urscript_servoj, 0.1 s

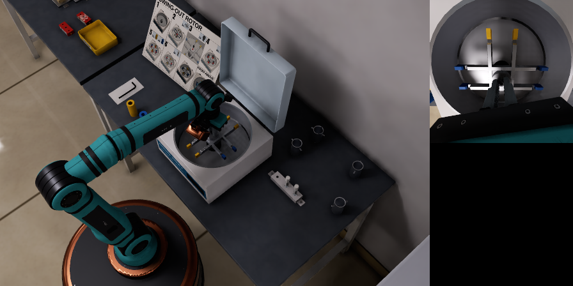R joints 6 -14 114 0 81 165, 504 -48 160, 0 0 -100, 15 -99 0, 12. Base. Camera -119 -803 1709, 33 39 -86, 71 -70 -5
servoj([0.1076, -0.2519, 1.9829, -0.0014, 1.4093, 2.8874])
rq_move(228)
set_base([0.000, 0.000, 0.0000])

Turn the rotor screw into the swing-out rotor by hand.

servoj([0.1081, -0.2519, 1.9829, -0.0010, 1.4095, 2.9037])
rq_move(193)
